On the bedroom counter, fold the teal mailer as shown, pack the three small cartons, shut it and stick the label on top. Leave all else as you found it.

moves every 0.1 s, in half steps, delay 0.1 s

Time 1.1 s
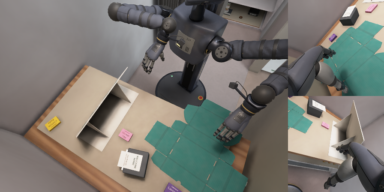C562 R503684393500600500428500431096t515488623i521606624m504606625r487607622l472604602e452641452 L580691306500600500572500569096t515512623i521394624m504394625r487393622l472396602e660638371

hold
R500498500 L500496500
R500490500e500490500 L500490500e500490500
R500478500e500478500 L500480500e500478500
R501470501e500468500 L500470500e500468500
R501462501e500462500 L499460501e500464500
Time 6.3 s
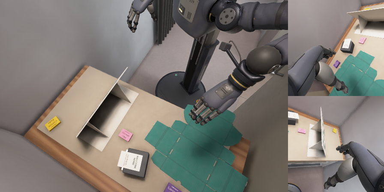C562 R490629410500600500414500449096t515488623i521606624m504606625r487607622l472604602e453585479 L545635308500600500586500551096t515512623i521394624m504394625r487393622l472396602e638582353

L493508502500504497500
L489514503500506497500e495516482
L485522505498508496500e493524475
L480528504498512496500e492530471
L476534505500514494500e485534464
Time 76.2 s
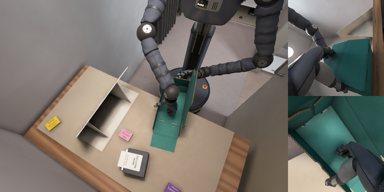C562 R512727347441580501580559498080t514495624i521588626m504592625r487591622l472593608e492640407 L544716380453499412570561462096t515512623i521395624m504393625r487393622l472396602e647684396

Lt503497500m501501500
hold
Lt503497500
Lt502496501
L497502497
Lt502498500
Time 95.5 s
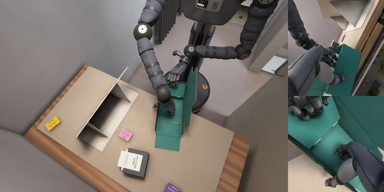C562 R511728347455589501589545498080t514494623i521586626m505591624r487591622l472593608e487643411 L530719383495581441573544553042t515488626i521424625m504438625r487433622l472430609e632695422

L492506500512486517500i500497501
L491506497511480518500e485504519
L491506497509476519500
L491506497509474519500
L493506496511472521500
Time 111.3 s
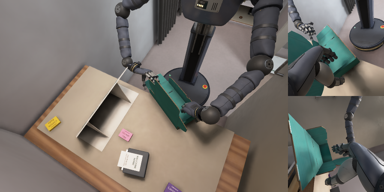C562 R496720382531551420582443495087t515496624i521598625m504598625r487598622l472599605e454660481 L550708328506599490543488410060t515490624i521415625m504416626r488415622l473414609e613648358

L495502509501480501500
L492502512500470503500
L491500513502466504500
L491500513502466504500
L491500513502464504500
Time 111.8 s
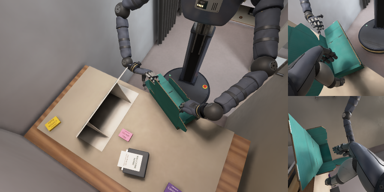C562 R496720383531551420582443495087t515496624i521598625m504598625r487598622l472599605e454660481 L548708331506600492565491425060t515491624i521416625m504416626r488415622l473413609e621652360

L491502513502464504500
L488502513502464504500
L488502513502464504500
L489500515502464504500
L491500513500464503500
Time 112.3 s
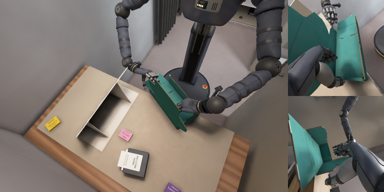C562 R496720383531551420582443495087t515496624i521598625m504598625r487598622l472599605e454660481 L545708335504600496588494452060t515491624i521416625m504416626r488415622l473413609e629657362

L491502513501464501500
L491502513503464503500e524508509
L491500513502464504500e524508509
L491502513502464504500e523510510
L489502515502464504500
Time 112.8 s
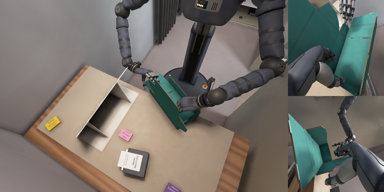C562 R496720383531551420582443495087t515496624i521598625m504598625r487598622l472599605e455660481 L542708338503600498599497485060t515491624i521416625m504416626r488415622l473413609e636660365

L489502515500464503500
L491502513500466503500
L491506513502468504500
L493520510501472501500
L495540509501480501500
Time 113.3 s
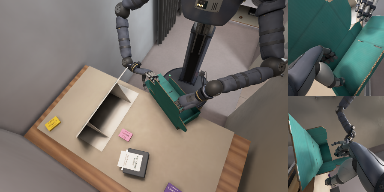C562 R496720383531551420582443495087t515496624i521598625m504598625r487598622l472599605e455660481 L539711342500600500599500516060t515491624i521416625m504416626r488415622l473413609e638664369

L496562504501488501500
L499576501
L500574500
L500564500
L501552501
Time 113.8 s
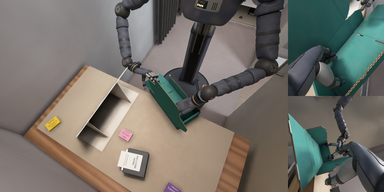C562 R496720383531551420582443495087t515496624i521598625m504598625r487598622l472599605e455660481 L539729342500600501598500521060t515491624i521416625m504416626r488415622l473413609e636671374

L500538500
L500528500
L503522500499500499500m500498500
hold
R500502494 L506524500m500496500
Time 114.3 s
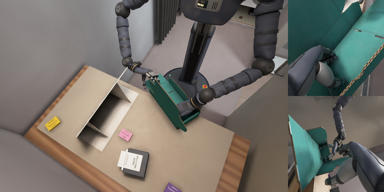C562 R496720383531551420582443496087t515496624i521598625m504598625r487598622l472599605e455659481 L538733342499600500598501521061t515492624i521416625m504417625r488415622l473413609e634672375

Lt500498501i501499500m500497501
Lt500497501
hold
Lt499497501
R497502494
Lt499496500
Lt499498500m500499501
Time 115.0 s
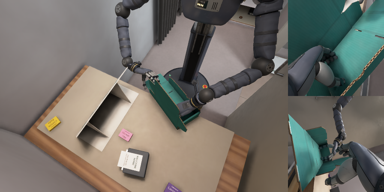C562 R496720383531551420582443496087t515496624i521598625m504598625r487598622l472599605e455660481 L538733342500600500598500521062t515492625i521416625m504415625r488415622l473413609e634672375

Lt500494500i499503500m500501500
Lt500489499i499506500m500503500
Lt500488499
R503502491 Lt500489500i500505500
R507502484503502500500 Lt500492500i500503500m500501500
R516502474 Lt500495500i500501500
R525502461 Lt500498500m500499500
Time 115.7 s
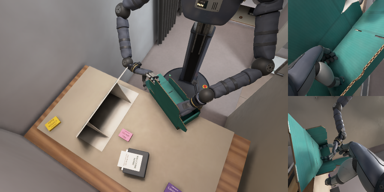C562 R497720381531552420582443494087t515496624i521598625m504598625r487598622l472599605e455661479 L538733342500600500598500521054t515487624i521419625m504418625r488415622l473413609e634672375

R534502463 Lt500499500i500499500
R540500477 Lt500500501
R548500493 Lt500501500i500498500m500498500
R554500504
R558498499 L506524503
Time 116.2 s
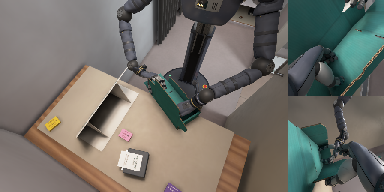C562 R508720375530552420582443494088t515495624i521598625m504598625r487598622l472599605e458664477 L538733342500600500598500521055t515488624i521419625m504417625r488415622l473413609e634672375

R558498488 Lt500501501
R553500473
R544502459t501503501
R531502449t501504501e517512456
R518502443e514506450 Lt500502500
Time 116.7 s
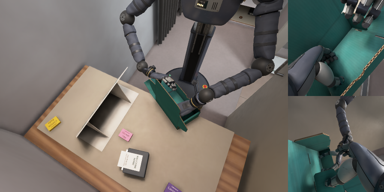C562 R522719370530552420582443494089t515494624i521598625m504598625r487598622l472599605e462669470 L538733342500600500598500521055t515488624i521419625m504416625r488415622l473413609e634672375

R505502447t500504501
R497502462
Rt499502501 Li500497501
R497502509
R500500530
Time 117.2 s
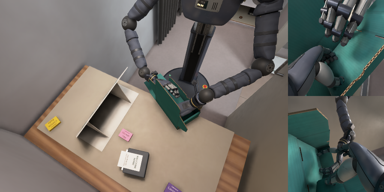C562 R523719361531552420582443494085t516498625i521598625m504598625r487598622l472599605e464669464 L538733342500600500598500521056t515488624i521419625m504416625r488415622l473413609e634672375

R497500541t498499500 Li500497500
R493502540t498498499
R487502532
R485502525t500498499
R482502522500500500500
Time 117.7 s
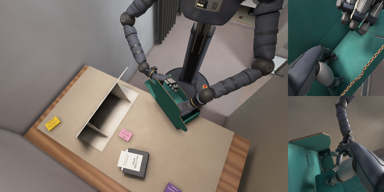C562 R521719371530552420582443494086t514497625i521598625m504598625r487598622l472599605e461668473 L538733342500600500598501521056t515488624i521419625m504416625r488415622l473413609e634672375

R480502525
R477502531
R478502529
R482502522
R491502519500500497500
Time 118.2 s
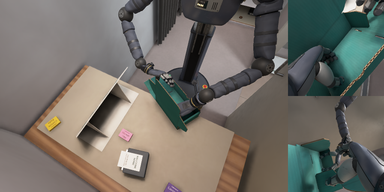C562 R516719379530552420582443494087t515495624i521598625m504598625r487598622l472599605e458665480 L538733342500600500598501521056t515488624i521419625m504416625r488415622l473413609e634672375

R502500518501498496500
R517498529503496491500
R527496547504494484500
R533494558504492481500
R538494562505492483500
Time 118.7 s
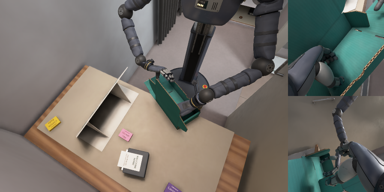C562 R520718390538550422577436496087t515495624i521598625m504598625r487598622l472599605e458664487 L538733342500600500598501521056t515488624i521419625m504416625r488415622l473413609e634672375

R542498561507494487500
R546504556507494493500
R541506544507496498500
R529506530
R516504515
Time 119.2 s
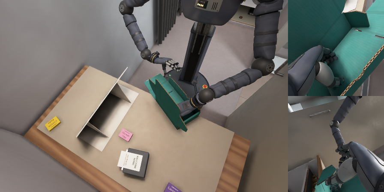C562 R532718405545551426572430496087t515495624i521598625m504598625r487598622l472599605e459664494 L538733342500600500598500521056t515488624i521419625m504416625r488415622l473413609e634672375

R506502503501498501500
hold
hold
hold
R505502488
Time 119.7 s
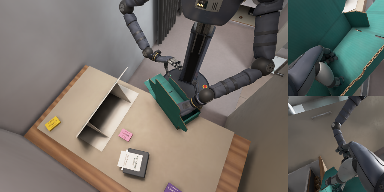C562 R533718407545551427572431496087t515495624i521598625m504598625r487598622l472599605e459663494 L538733342500600500598500521056t515488624i521419625m504416625r488415622l473413609e634672375

R510500477
R517500464501502499500
R520502453
R505502450e504512460
R488500451
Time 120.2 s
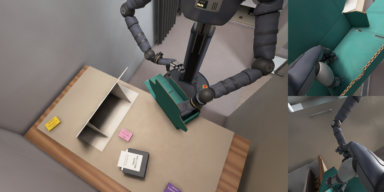C562 R537718399545551427572431495087t515495624i521598625m504598625r487598622l472599605e461667487 L538733342500600500598501521056t515488624i521419625m504416625r488415622l473413609e634672375

R473500450
R466500449
R475500441
R491502437
R509502440t497499500
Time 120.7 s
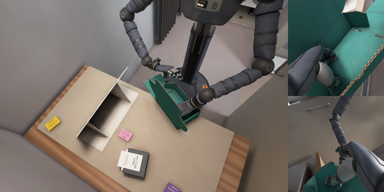C562 R531718385545551427572430495087t517496625i521598625m504598625r487598622l472599605e461668477 L538733342500600500598500521056t515488624i521419625m504416625r488415622l473413609e634672375

R525502444
R538502453
R543500466
R536500479
R524502489t499502500
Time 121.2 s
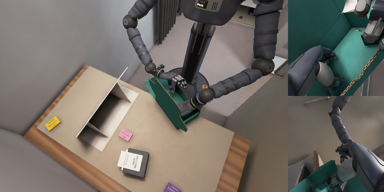C562 R540718373545552427572431495089t514494624i521598625m504598625r487598622l472599605e466672468 L538733342500600500598500521056t515488624i521419625m504416625r488415622l473413609e634672375

R501502499
R476502505t500503500
R461502513
R458502518t501502500
R465500522
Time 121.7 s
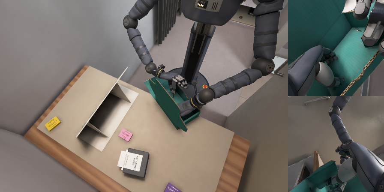C562 R536718375545552427572431495087t513496624i521598625m504598625r487598622l472599605e464670471 L538733342500600500598500521056t515488624i521419625m504416625r488415622l473413609e634672375

R475502524t502500500
R482502525
R485502525t501499500
R480502528
R478502532
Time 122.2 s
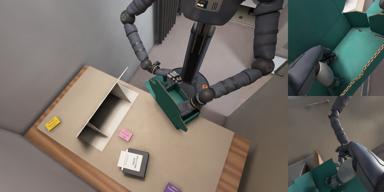C562 R530718383545551427572431495087t515496624i521598625m504598625r487598622l472599605e461667478 L538733342500600500598500521056t515488624i521419625m504416625r488415622l473413609e634672375

R481502526
R486502517
R492502509
hold
hold
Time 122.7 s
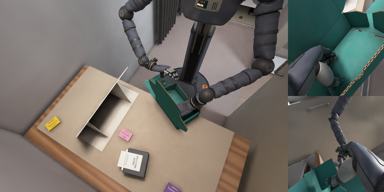C562 R526718389545551427572431495087t515496624i521598625m504598625r487598622l472599605e459665482 L538733342500600500598500521056t515488624i521419625m504416625r488415622l473413609e634672375

hold
R486498509504498498500t500510500i500492500m500491500r500492500l500497502
R470496524510498495500t500512500i500488500m500488500r500488500l501494503
R449492540514498491500t500507500i500489500m500489500l501492503
R435490555519496488500t500506500i500498500m500499500l500492503
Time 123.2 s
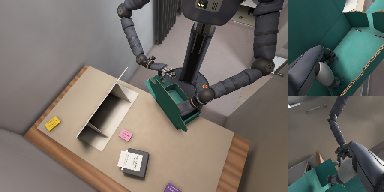C562 R520717395548554431569428492067t515506624i521587626m504587625r487588622l473593608e456661486 L538733342500600500598500521056t515488624i521419625m504416625r488415622l473413609e634672375

R427490561522494488500t500503500i500498500m500498500l500499501
R427494561522496488500t500507500i500498500l500498501
R436514560518504489500t500501500i500498500
R445536556512512492500t500499500e497482527
R456558550507520498500
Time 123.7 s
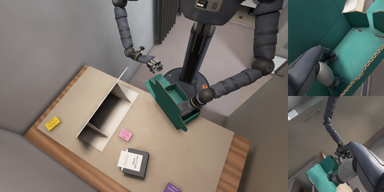C562 R502719413552560440561424478061t515509624i521585626m504586625r487587622l473589609e451650495 L538733342500600500598500521056t515488624i521419625m504416625r488415622l473413609e634672375

R465576544506526503500
R470586541504526501500
R470586532504524498500
R475588512503518494500
R483588489501510490500
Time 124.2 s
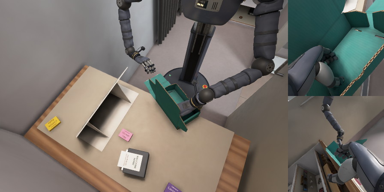C562 R493741422539562432553424463062t515508624i521585626m504585625r487587622l473589609e458661497 L538733342500600500598501521056t514488624i521419625m504416625r488415622l473413609e634672375

R499572463501504490500
R515552446500500492500
R523524443501500496500
R526496448
R521470460
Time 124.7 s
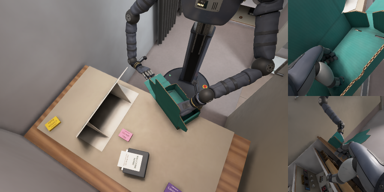C562 R497752411542559431548421462062t515508624i521585626m504585625r487586622l473589609e468674486 L538733342500600500598500521056t515488624i521419625m504416625r488415622l473413609e634672375

R517456467
R516458465
R520468458m500501500
R522476450
R522478447
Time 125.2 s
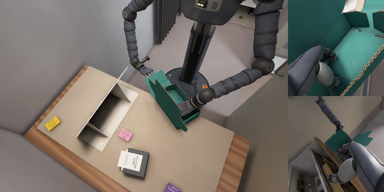C562 R502742400542559431548421462062t515508624i521585626m504585625r487586622l473589609e464670486 L538733342500600500598500521056t515488624i521419625m504416625r488415622l473413609e634672375

R515470451e488492481
R510462460
R510458466499500499500
R516458474
R526462481497500497500
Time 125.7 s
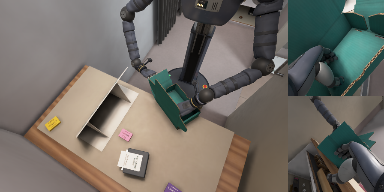C562 R507732390542558430547420462062t515508624i521585626m504584625r487586622l473589609e460667484 L538733342500600500598500521056t515488624i521419625m504416625r488415622l473413609e634672375

R533466485494500497500t500501500m500501500r500498500l500498500
R530470482t500506500i500498500m500499500l500497500
R522472477501498501500t501512500i500495500m500497500
R512478476503498503500t501516499i500492500m500496500
R503486479t500497500i501500500m500501500
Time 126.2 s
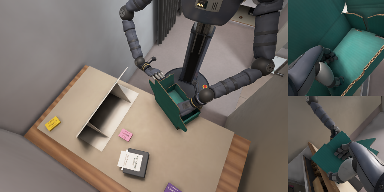C562 R513723386543557430548420464047t516519624i521581626m504581625r487583621l473585609e459666483 L538733342500600500598500521056t515488624i521419625m504416625r488415622l473413609e634672375

R499492486i500503500
Ri500504500
R500502497
Rm500502501r500502500
R500502497501500501500m500502501
Rm500502501r500501500
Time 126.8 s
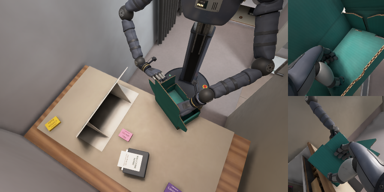C562 R513722384543557430548420464057t515511624i521583626m504583625r487584622l473586609e459666483 L538733342500600500598500521056t515488624i521419625m504416625r488415622l473413609e634672375

R501496496m500502500
R504488493
R505476486503500500500r500499500
R509466481
R513466477504502498500m500502500
